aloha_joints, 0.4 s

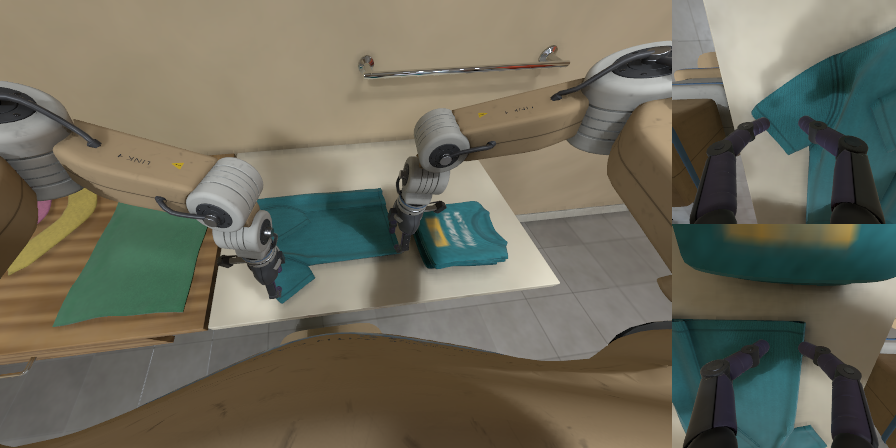R joints 93 24 -115 104 -66 -4 -11, 360 -202 849, 1 0 -100, -100 0 -1, 34, tips 0 -26 146, 0 25 147. L joints 92 7 -112 113 -69 -9 15, 284 108 850, 1 0 -100, 100 1 1, 33, tips 0 25 146, 0 -25 147. Torso joints 523. Base. Head -7 57. Camera 90 -9 1379, 53 -7 -84, -12 -99 0
[1.599, 0.124, -1.959, 1.975, -1.210, -0.151, 0.261, 0.26, 0.000, 0.025, 0.146, 0.000, -0.025, 0.147, 1.630, 0.424, -2.003, 1.818, -1.156, -0.070, -0.197, 0.27, 0.000, -0.026, 0.146, 0.000, 0.025, 0.147, 0.523, 0.000, 0.000, 0.000, -0.122, 1.002]

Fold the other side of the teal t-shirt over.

[1.576, 0.108, -1.963, 1.989, -1.210, -0.169, 0.289, 0.27, 0.000, 0.025, 0.146, 0.000, -0.025, 0.147, 1.615, 0.430, -2.007, 1.838, -1.151, -0.086, -0.184, 0.27, 0.000, -0.025, 0.146, 0.000, 0.025, 0.147, 0.524, 0.000, 0.000, 0.000, -0.122, 1.002]
